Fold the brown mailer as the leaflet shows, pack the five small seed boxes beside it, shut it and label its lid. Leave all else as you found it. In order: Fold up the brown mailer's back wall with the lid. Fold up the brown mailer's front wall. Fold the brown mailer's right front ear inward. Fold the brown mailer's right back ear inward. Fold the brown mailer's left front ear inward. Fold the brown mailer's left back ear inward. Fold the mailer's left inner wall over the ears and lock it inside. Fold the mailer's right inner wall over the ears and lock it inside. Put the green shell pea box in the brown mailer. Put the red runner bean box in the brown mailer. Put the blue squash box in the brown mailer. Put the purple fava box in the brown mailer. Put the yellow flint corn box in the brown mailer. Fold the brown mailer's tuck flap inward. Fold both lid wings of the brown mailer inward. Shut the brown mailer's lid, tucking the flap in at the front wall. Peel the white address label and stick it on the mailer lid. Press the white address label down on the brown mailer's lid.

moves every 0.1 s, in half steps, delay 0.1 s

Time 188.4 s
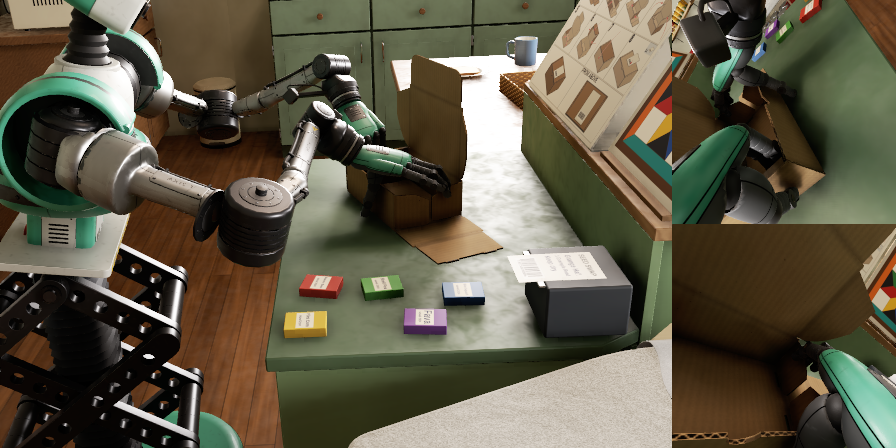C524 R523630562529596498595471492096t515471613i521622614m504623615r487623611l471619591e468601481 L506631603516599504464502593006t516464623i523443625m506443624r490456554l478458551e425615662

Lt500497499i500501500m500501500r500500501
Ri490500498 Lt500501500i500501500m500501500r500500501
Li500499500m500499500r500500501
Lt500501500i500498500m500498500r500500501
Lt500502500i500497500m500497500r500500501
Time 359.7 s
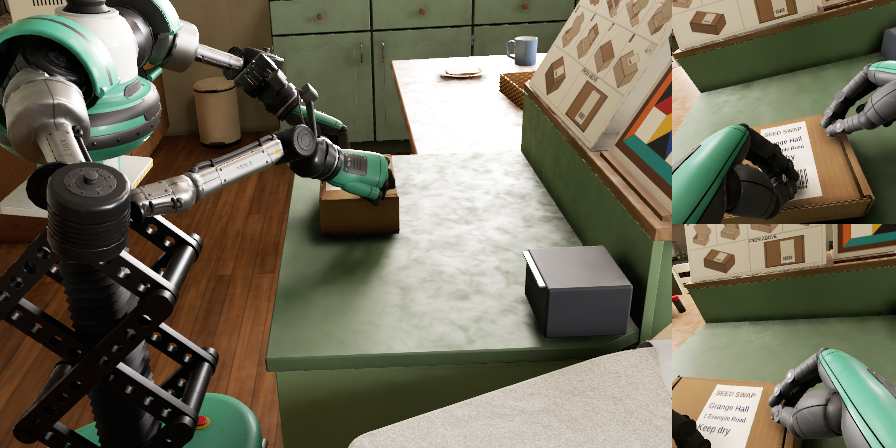C524 R508617551509570570599499489000t515543624i524552625m506551624r490541560l479540554e422584457 L492619571511593464403502475000t516456623i524447625m505452622r490459560l479460555e451592665

L496512500
L494512500
Rt500504499 L492512500
L492512500
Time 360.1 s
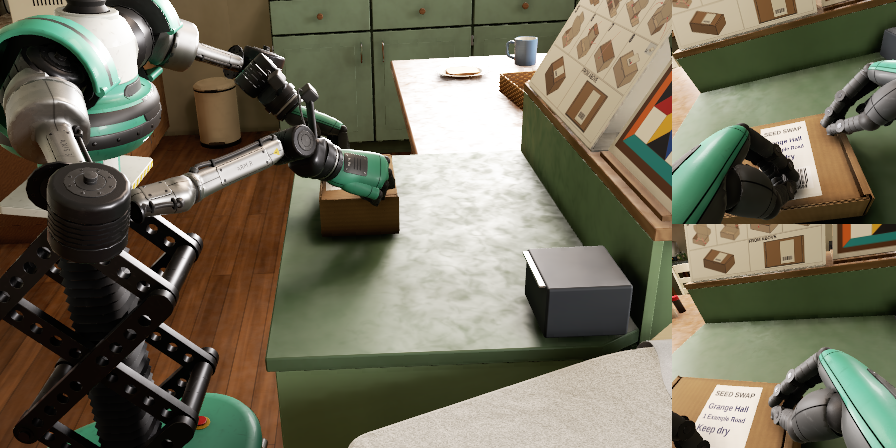C524 R508617551509570570599499488000t515542624i524551625m506550624r490541560l479540554e422584457 L492619571511593464403502475000t516456623i524447625m505452622r490459560l479460555e451592665

L492508500
L492490500
R498510498 L496468502
R498492498 L507448512t500501500i500501500m500497502r500500502l500500501
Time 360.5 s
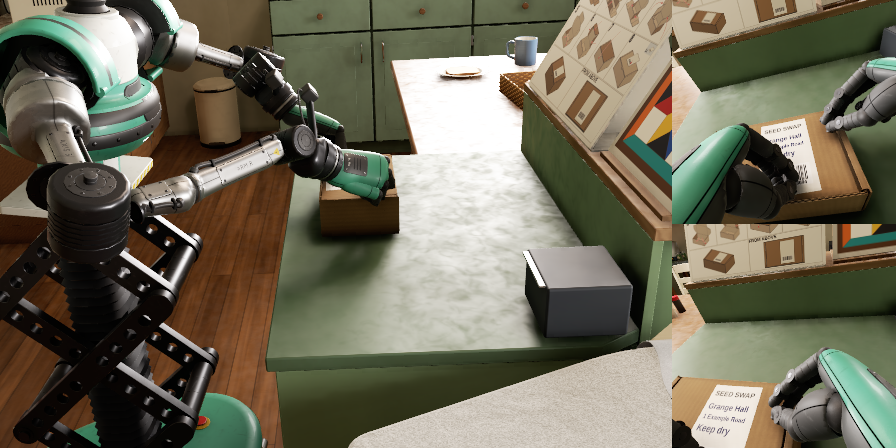C524 R508617551509570570599499488000t515542624i524551625m506550624r490541560l479540554e422584457 L490618571510593464403501475000t516456623i524447625m505451623r490459560l479460555e451592665

R500468498r500500501e506480496 L515444523t500506501i500498500m500495501l501501502
R502446494498498500500t500502500i500499500m500500499r500500502l500500501 L520454537t500510501i500495500m501492501r500500502l501502503
R497442486494496498500t500499500i500502500m500502500l500500503 L522466545t500507500i500496500m501495500r500500502l500501503e486472539
R495454474490494496500t500493500i501507500m500507500r500500502l500500503 L522472549t499507500i500493500m501494500r500500502
